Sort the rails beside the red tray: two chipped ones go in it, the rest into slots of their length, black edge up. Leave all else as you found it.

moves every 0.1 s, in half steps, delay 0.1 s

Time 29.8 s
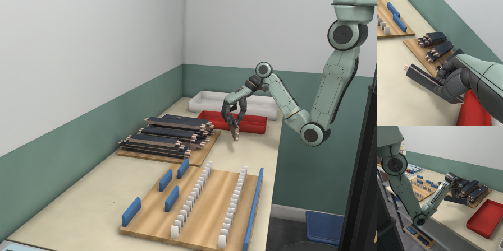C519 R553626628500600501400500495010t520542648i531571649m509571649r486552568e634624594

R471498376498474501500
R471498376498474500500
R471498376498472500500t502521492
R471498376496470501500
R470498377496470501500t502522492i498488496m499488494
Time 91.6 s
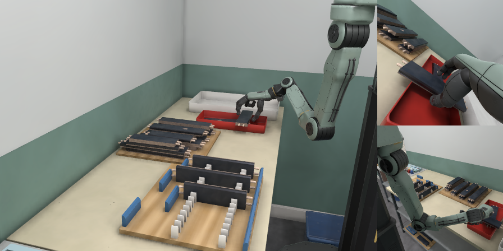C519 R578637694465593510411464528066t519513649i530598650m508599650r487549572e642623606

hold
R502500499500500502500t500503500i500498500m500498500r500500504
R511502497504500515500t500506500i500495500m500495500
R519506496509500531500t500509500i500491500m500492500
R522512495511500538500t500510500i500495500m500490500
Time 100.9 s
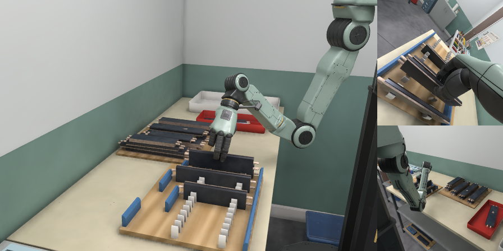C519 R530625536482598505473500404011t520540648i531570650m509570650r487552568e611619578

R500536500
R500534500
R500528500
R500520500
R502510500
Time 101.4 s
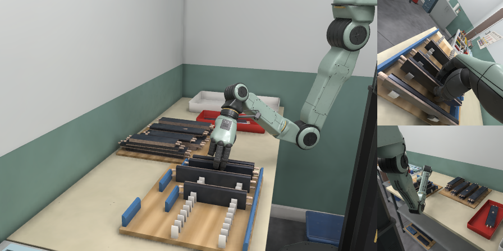C519 R530634535482598504473499404011t520540648i531570650m509570650r487552568e616621579

R500504500
hold
R500500502
hold
hold
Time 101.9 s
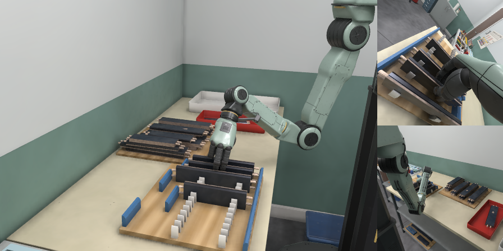C519 R530636536482598504473499404011t520540648i531570650m509570650r487552568e617621579

R500502500t501510497i499495498m499495498
Rt500503499i500498499m500498499
Rt500499500i500501500m500501500
R502500500
R502490500i500501500m500501500
R500478500t500499500i500501500m500501500
R498470500t500497500i500503500m500503500
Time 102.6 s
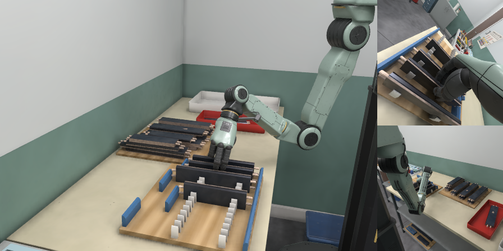C519 R530635536482598504473499404015t520538649i531572650m509572650r487552568e617621579

R498466501t500493500i500507500m500508500r500498503
R492470508t500491500i500510500m500510500r500497507
R484476517t500490500i500511500m500511500r500497508
R465482533t500489500i500511500m500510500r500499507
R449490549t500489500i500511500m500511499r500500505
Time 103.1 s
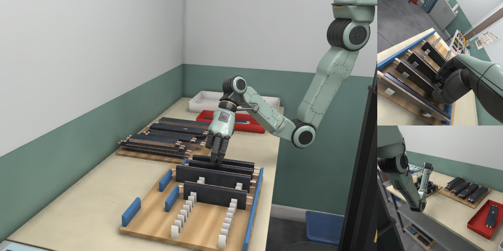C519 R527627538482598504473499404038t519527649i531584650m509584650r487549575e611619579

R431496565500500498500t500489500i500511500m500511499r500500503
R419500577t500489500i500511500m500511500
R414502584t500489500i500510500m500510500r500500501
R411502585500500500500t500493500
R412504583t500497500
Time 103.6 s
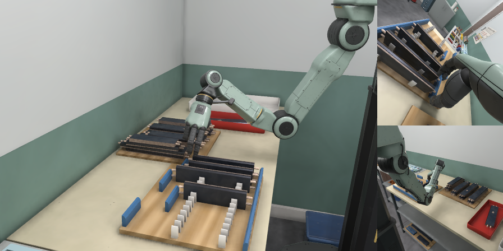C519 R506627559483598504473500404072t519510649i531601650m509601650r487549579e596612585

R414504584500500500500
R416504582
R417502581500502500500
R423502572
R431502565
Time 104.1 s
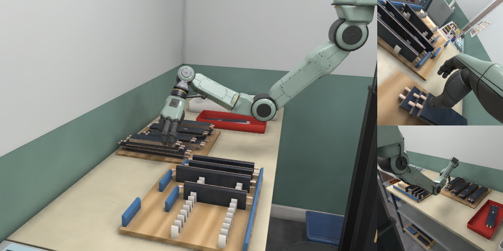C519 R483628582485599503473499404075t519509649i531603650m509603650r487549579e577598596

R438502559
R446500553502500500500
R452500546
R463500532
R476500521
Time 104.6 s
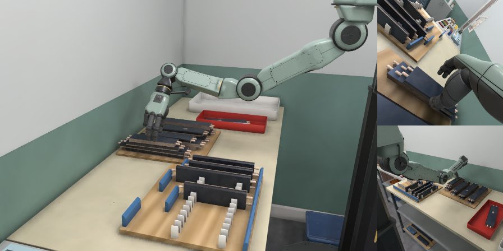C519 R467628597486599503473499404075t519509649i531603650m509603650r487549579e563580605

R488500507
hold
R500500498
hold
hold
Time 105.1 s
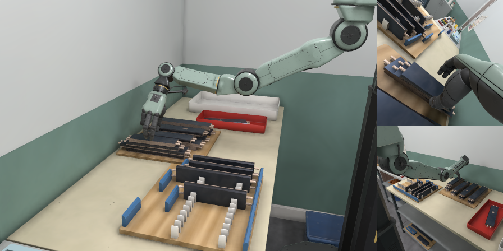C519 R465628598485599504473500404075t519509649i531603650m509603650r487549579e560575606

R502518500t500504500i500497500m499497500
R504534499t500506500i500495500m499495500
R504534499m500495500
R500524500t500505500i500495500m500495500
R500512500t500504500i500495500m500495500
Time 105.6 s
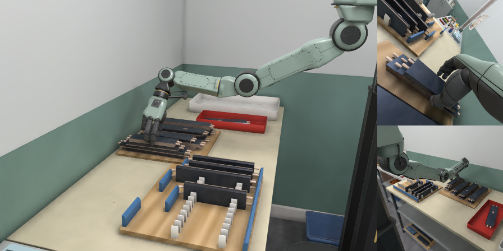C519 R466634598485599504473500404065t519514649i531598650m508598650r487549579e561576606

Rt500504500i500495500m500495500
Rt500504500i500495500m500495500
Rt500499500i500499500m501500500
Rt500506499i499497499m500498499r500500499
R500500500t501514499i499495499m500495499r500500496
Rt501519497i499492499m499492498
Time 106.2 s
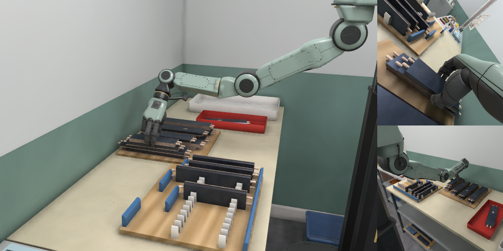C519 R466635598485599504473500404057t519517649i531593650m508593650r487549579e561576606

R500498500r500500496
R500492500t501518497i499490499m500490498r500500497
R502486500i499489499m500490498r500500497
R508486508500504500500r500501497
R519488517500508500500r500501497
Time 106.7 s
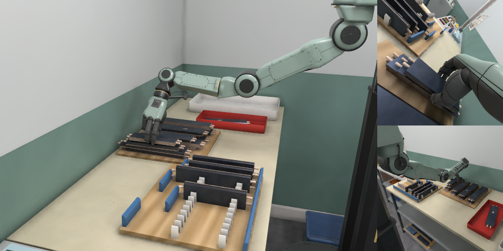C519 R466634598485599504473500404055t519519648i531593650m508593650r487549573e561576606

R536490531500514500500
R547494542500520500500r500501497
R558498551500524500500
R565500555500526500500
R570502560500528500500r500501498
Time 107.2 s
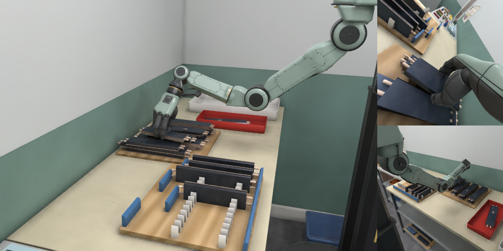C519 R476632608485599506458500409055t519519648i531592650m508592650r487551569e573591608

R578502570500532498500
R588504579499536498500
R593504584499540498500
R595504585500540498500
R595502585500538498500
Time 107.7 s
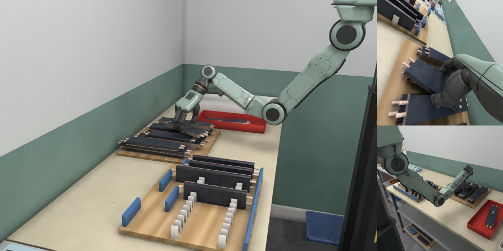C519 R502632630488599510428499430055t519519648i531592650m508592650r486552567e594607612

R593502584500538498500
R593502584500540498500
R593502584500540498500
R593500584502540499500
R593500584502538499500
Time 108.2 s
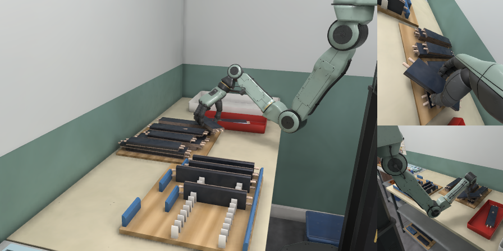C519 R526633651492599513409499458055t519519648i531592650m508592650r486552567e614616612

R594500587500538498500
R594502587500540498500
R592504586500540498500
R592504586500540498500
R590506586500538498500
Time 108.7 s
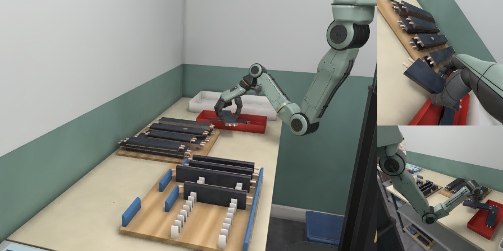C519 R555633677498599515400498498055t519519648i531592650m508592650r486552567e626620612

R587506581500536498500
R574510569503532497500
R557512555503524497500
R537516536500516498500
R520518519500508498500
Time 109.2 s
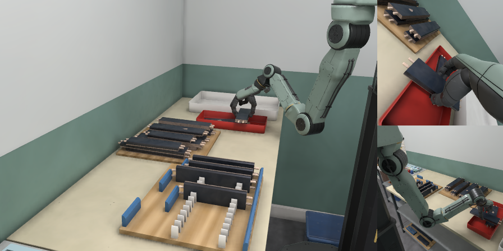C519 R575636695503599515404499527055t519519648i531592650m508592650r486552567e633620614

R508516508502504499500
R501512502
hold
hold
hold
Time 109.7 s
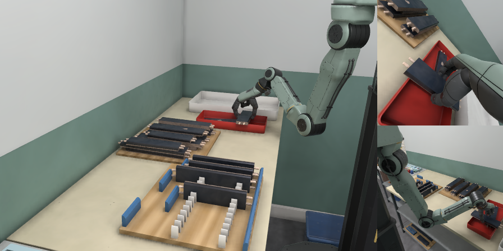C519 R577639697504599515405499530055t519519648i531592650m508592650r486552567e634621613

R500502500t500510499i500495499m500495499
Rt500501500i500499500m500499500
R502498500495498505500t500499500i500501500m500501500
R504496501493498511500
R506494499496500524500t501500500i500501500m500501500
R509494496501500537500t500499500i500501500m500501500
R513496491504498542500t500496500i500505500m500505500
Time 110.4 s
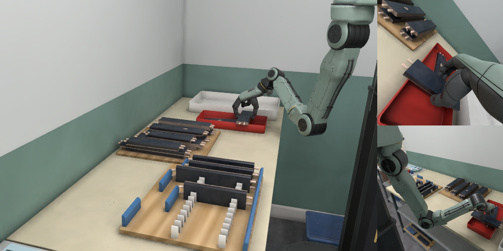C519 R577639697495599512405491529059t519516648i531594650m508594650r486552567e636621612

R515500489502498542500i500506500r500498505
R509502496502498527500t500498500i500504500m500503500r500498506
R502502500i500501500r500500508
Rr500499507
Rr500499506
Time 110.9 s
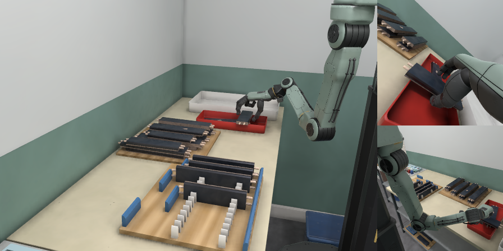C519 R579638695467593514411464527067t519513648i531599650m508599650r487550572e642623604

R500500498500500502500t500503500i500498500m500498500r500498504
R507504496502498519500t500506500i500495500m500495500
R516508492502496533500t500509500i500492500m500492500r500500501
R520510493507496539500t500510500i500490500m500494500
R518512494511498540500t500503500i500495500m500495500
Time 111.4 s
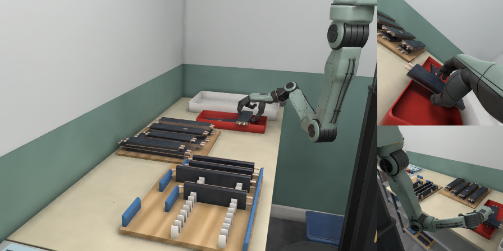C519 R579638694455588514416453525057t519518649i531594650m508594650r487548580e644624601

R511516497510500535500t500503500i500495500m500495500
R505516497509502531500t500499500i500499500m500499500
R496514501506500524500t500506499i500495499m500498499r500500499
R489510503504500517500t500501500i500499500m500499500r500499500
R488504505503500511500i500499500m500499500r500499500
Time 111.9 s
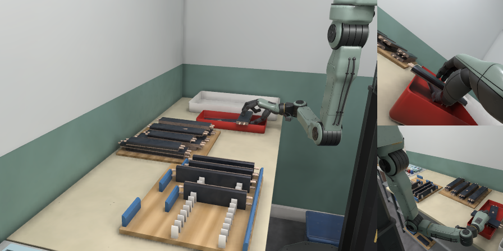C519 R581641694430568521435427519044t519524648i531587650m508588650r487549580e645625595

R489498502t501505500i500498500m500497500r500500498
R494478501t500501500i500501500m500500501r500501500
R496458501
R493452502t500498500m500501500
R489454503t500498500
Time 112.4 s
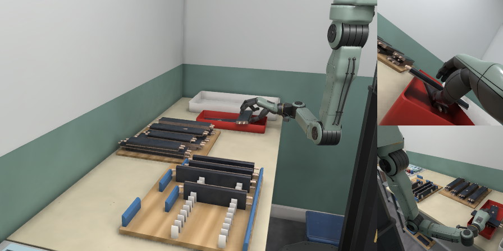C519 R578637695426564522439423518041t520527648i531586650m508587650r487549579e645625596

R485460504499500496500
R480468505497500489500
R478480507492500475500
R476492506487500460500t500501500
R476496506485500451500
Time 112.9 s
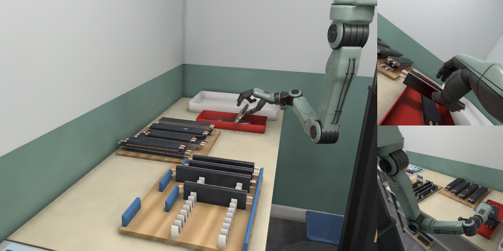C519 R574628696434572520431431521043t519524648i531587650m508587650r487549580e644624600

R473498508484500447500
R473500510485500445500
R471502509484500440500
R469504509483500442500
R475502508488500458500
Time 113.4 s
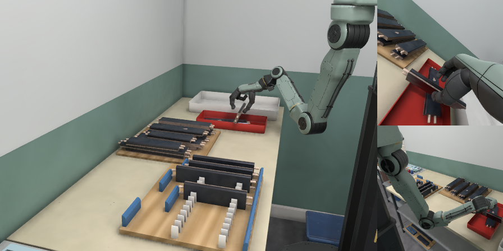C519 R568629698479598506407478528043t519525648i531587650m508587650r487549580e635619618

R486500505495500478500
R496498501498500491500
hold
hold
hold
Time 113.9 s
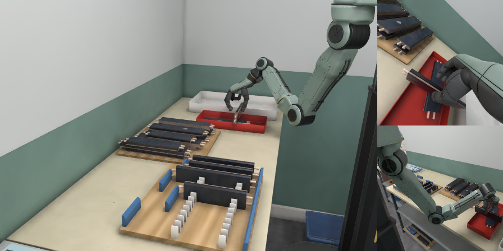C519 R566629699500600500404500529043t519525648i531587650m508587650r487549580e627614627

R509500504t500501500i500498500m500499500
R517500508502500500500t500504500i500495500m500495500
R513500507t500508500i500492500m500492500
Rt500510500i500490500m500490500
Rt500511500i500489500m500489500
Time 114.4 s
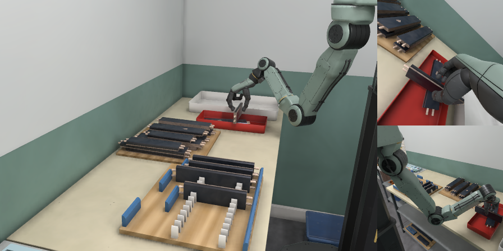C519 R568629700500600500404500529034t520529648i531582650m508582650r487549580e628615627

Rt500510500i500494500m500490500
Rt500508500i500494500m500495500
Rt500499500i500498500m500499500
Rt501508497i499494498m499495497r500500499
Rt502518493i498491496m499490495r500500496
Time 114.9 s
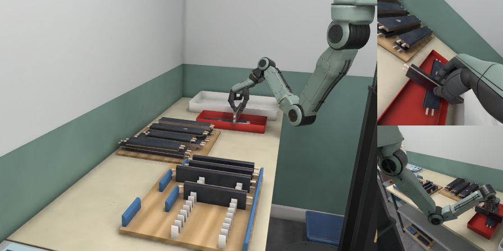C519 R568629700500600500404500529014t520539649i531572651m508572650r487549580e628615627

Rt502522492i498490496m499490495
Rr500500496
R500492500t502522492i498489496m499489495r500500497
R500486498r500500497
R497484487r500501497
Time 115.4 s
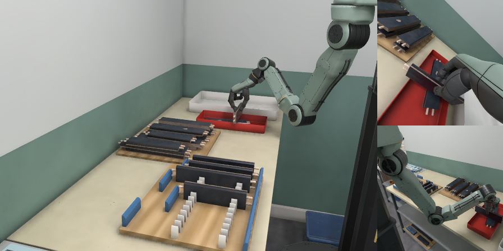C519 R568629700500600500404500529010t520541648i530571650m508570649r487549574e628614627

R494486474500498500500r500501497
R489488452500496500500t502521492r500501497
R485490428500494500500
R480492405500490500500m500490495r500501497
R476494389498488500500
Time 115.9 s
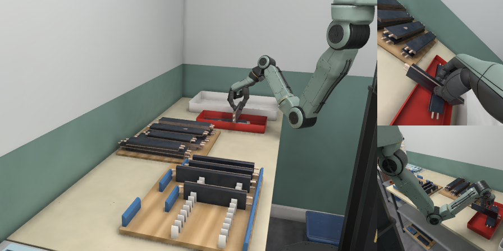C519 R566626692500600501404499527010t520541648i530571650m507570649r487550570e628617622

R471496382498486500500
R472496380498486500500
R474494380498484500500
R474494380498484500500
R472494380498482501500
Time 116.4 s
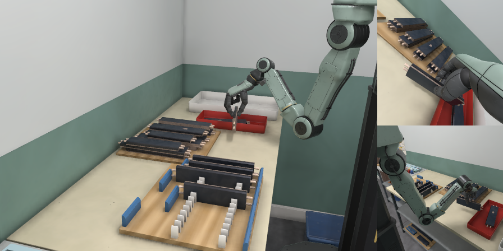C519 R558624657500600501401500514010t520541648i530571650m508570649r487551568e629622606

R472492380498482501500
R472492380498480500500
R472492380498478500500
R472492380498478501500
R472492380498478501500
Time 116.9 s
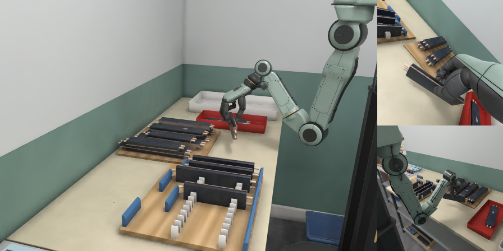C519 R551622627500600501400500498010t520541648i530571650m508570649r487551568e632624595

R472492378498478500500
R472492378498476500500
R472492380498474501500
R472492380496474501500
R472492380496474501500
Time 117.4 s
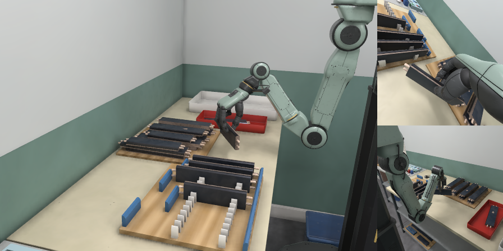C519 R543620590500600502404501474010t520541648i530571650m508570649r487551568e629624589

R472492380498472501500
R470494377498470501500t501521492r500501500
R470494379498470500500
R472494380498470500500
R472496378498468501500
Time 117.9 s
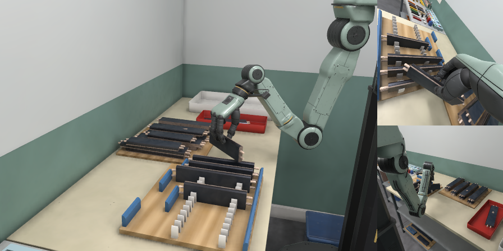C519 R535619557500600501414501449010t519541648i530571650m508570649r487552568e619622582

R470496377498466501500
R470494377498466501500
R470494379498466501500
R470496377496466501500
R472498378496464499500
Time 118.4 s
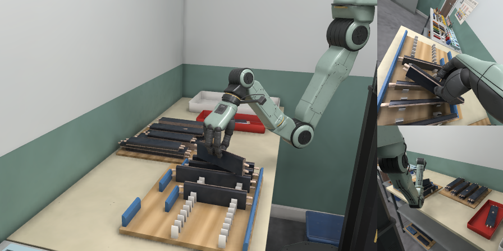C519 R527618524500600501434501425010t519541648i530571650m508570649r487552568e605616571

R472498380498462501500
R472502388498464501500
R476510397498468501500
R481518419498474501500
R485524443498482501500
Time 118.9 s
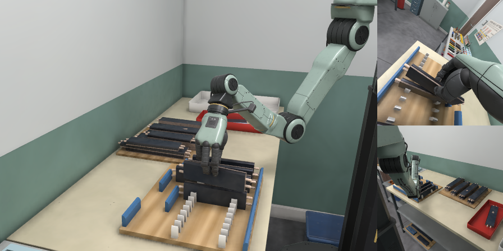C519 R520619492500600501463501407010t519541648i530571650m508570649r487552568e592605556

R490520467498490501500
R495512486498494501500
R497506497
hold
hold
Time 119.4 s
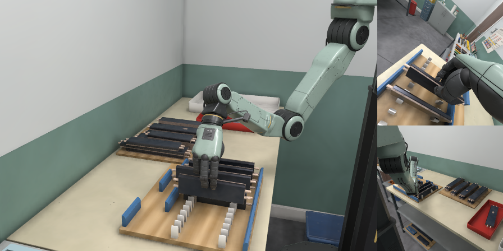C519 R518624483500600500472500404010t519541648i530571650m508571649r487552568e589602553

R500498500
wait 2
R502504500496500501500
R504510501493500502500
R504520501
R502530500
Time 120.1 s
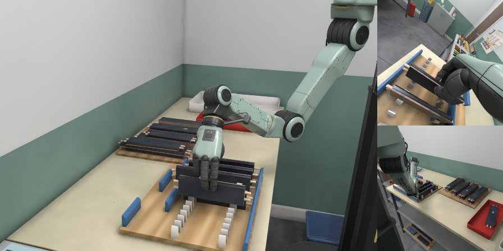C519 R518625483499600497472497404010t519541648i530571650m508571649r487552568e591604554

R500536500
R500536500
R500528502
R500518502
R500510500
